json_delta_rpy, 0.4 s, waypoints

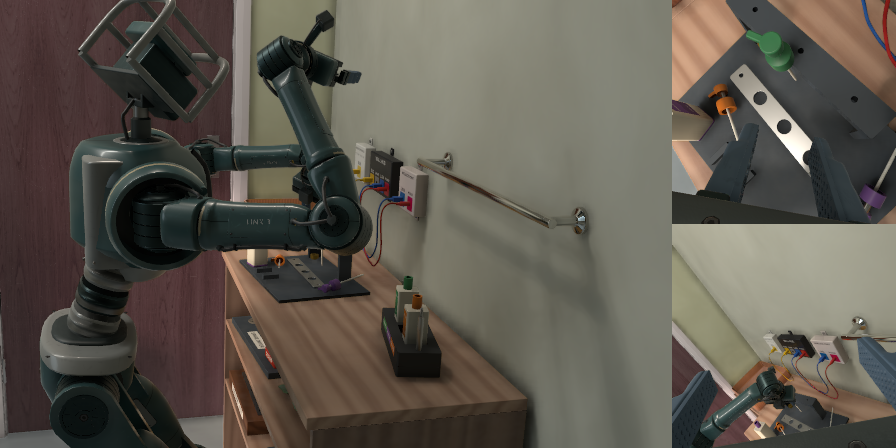R 370 -66 607, 61 79 -7, 74 -60 -31, 110. L 496 461 183, 16 48 -86, 63 -72 -29, 40. Base. Camera -46 -1569 689, 28 93 -24, 96 -27 5

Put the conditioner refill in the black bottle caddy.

{"left": {"position": {"x": -38.3, "y": 43.7, "z": -1.4}, "rotation": {"roll": -2.4, "pitch": -5.5, "yaw": 26.3}}, "base": {"forward": -0.1, "left": 0.1, "turn_left": 0.0}}
